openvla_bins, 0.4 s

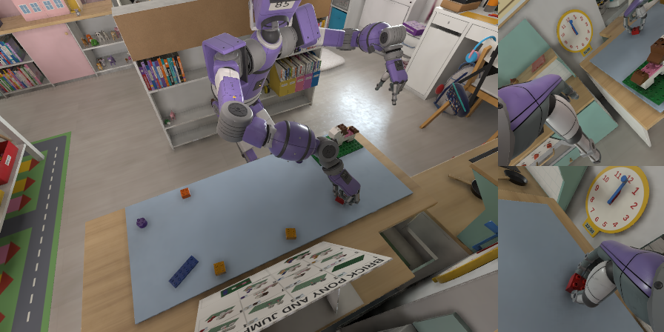R 335 110 826, 6 64 76, 77 46 -44, 26, tips 15 26 124, 24 67 125, 6 67 125, -10 40 63. L 582 -302 978, 6 64 77, -26 -73 63, 71, tips 15 12 123, 15 -104 124, 6 -44 74, -10 -41 66. Base. Camera 753, -5 -64 -77

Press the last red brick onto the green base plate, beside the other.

124 104 120 128 132 133 30 128 128 128 128 127 128 129 127 128 128 128 124 128 128 128 128 128 128 189 128 128 128 128 128 128 128 128 128 128 128 128 128 128 128
